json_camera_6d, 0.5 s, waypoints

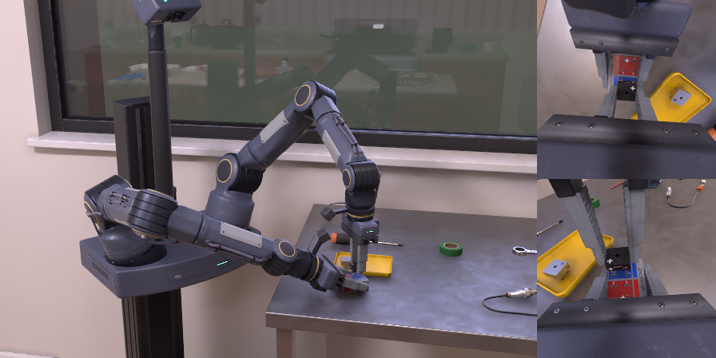R 218 251 1602, 87 31 38, 30 29 -91, 50. L 219 207 1597, 1 95 30, -29 -28 91, 28. Camera 744, -1 -95 -30
{"right": {"position": [0.218, 0.251, 1.602], "rotation": [0.391, -0.906, -0.161, 0.297, 0.290, -0.910], "gripper": 0.050}, "left": {"position": [0.219, 0.207, 1.597], "rotation": [-0.956, 0.097, -0.278, -0.295, -0.284, 0.913], "gripper": 0.028}}

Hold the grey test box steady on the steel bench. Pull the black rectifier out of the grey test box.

{"right": {"position": [0.217, 0.254, 1.603], "rotation": [0.397, -0.904, -0.160, 0.295, 0.291, -0.910], "gripper": 0.040}, "left": {"position": [0.218, 0.186, 1.591], "rotation": [-0.956, 0.095, -0.278, -0.294, -0.287, 0.912], "gripper": 0.000}}
